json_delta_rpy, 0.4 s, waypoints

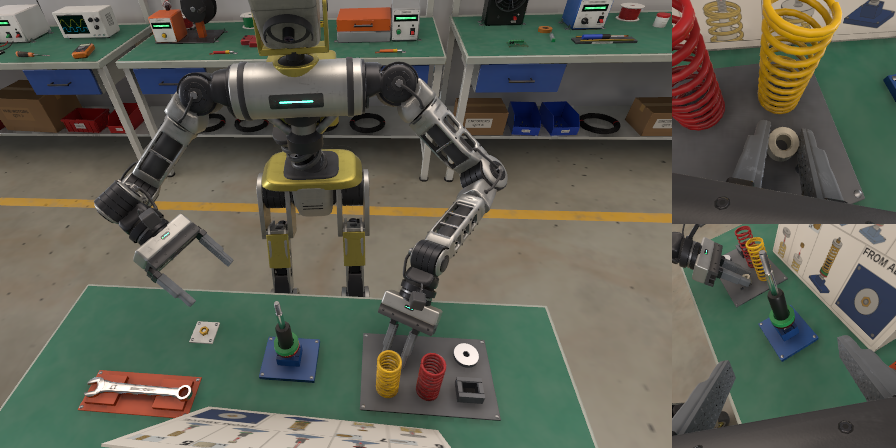R 451 -159 186, 37 71 -60, 89 -46 0, 95. L 527 184 23, 63 -37 -69, -50 -86 0, 26. Base. Camera 917 106 740, -74 -3 -67, 0 100 -5

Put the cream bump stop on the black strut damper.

{"right": {"position": {"x": 0.2, "y": 0.1, "z": 0.0}}, "left": {"position": {"x": 0.0, "y": 0.0, "z": 7.9}, "grip": 0.01}, "base": {"forward": -0.1, "left": 0.0, "turn_left": 0.0}}
